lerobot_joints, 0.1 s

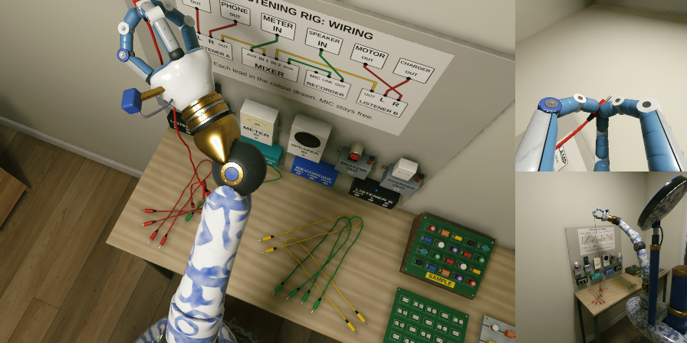R joints 9 11 13 42 85 49 0, 525 193 843, 51 77 38, 62 -63 47, 5, tips 0 -12 133, 5 3 127, -11 8 133. Torso joints 461. Base. Camera 199 -103 1282, 35 13 -93, 38 -92 1
{"j1.pos": 8.8, "j2.pos": 11.3, "j3.pos": 12.7, "j4.pos": 41.8, "j5.pos": 85.4, "j6.pos": 49.3, "j7.pos": 0.3, "grip.pos": 4, "thumb_x.pos": 0.0, "thumb_y.pos": -12.4, "thumb_z.pos": 133.0, "index_x.pos": 5.2, "index_y.pos": 2.7, "index_z.pos": 127.5, "middle_x.pos": -10.6, "middle_y.pos": 8.2, "middle_z.pos": 132.5, "t1.pos": 461.4, "forward.pos": 0.0, "left.pos": 0.0, "turn_left.pos": 0.0}

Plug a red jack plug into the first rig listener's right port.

{"j1.pos": 8.8, "j2.pos": 11.3, "j3.pos": 12.7, "j4.pos": 41.8, "j5.pos": 85.4, "j6.pos": 49.3, "j7.pos": 0.3, "grip.pos": 0, "thumb_x.pos": 0.0, "thumb_y.pos": -5.2, "thumb_z.pos": 127.5, "index_x.pos": 5.0, "index_y.pos": 2.3, "index_z.pos": 128.0, "middle_x.pos": -3.1, "middle_y.pos": -0.2, "middle_z.pos": 125.0, "t1.pos": 461.4, "forward.pos": 0.0, "left.pos": 0.0, "turn_left.pos": 0.0}
